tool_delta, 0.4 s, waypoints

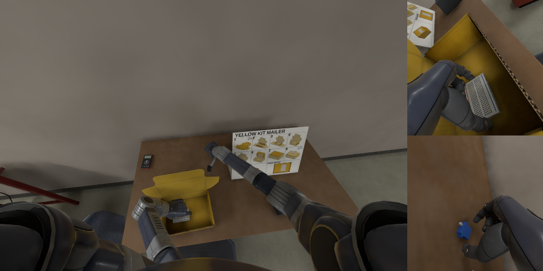R 62 783 471, 27 91 30, -75 0 66, 29, tips 15 17 124, 15 77 125, 6 43 75, -10 40 66, -22 39 60. L -116 793 111, 0 100 0, -98 0 -18, 56, tips 15 1 124, 15 -95 126, 6 -45 63, -10 -43 56, -22 -42 51. Base. Head 0 52. Camera 810, 0 78 62, 100 0 0

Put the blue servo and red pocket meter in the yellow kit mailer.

R505501513500500500481t499514500i500486500m500500499r501500500l500501499 L500503436500500498505t500505500i500496499m500501505r500502504l501502503 B500500500
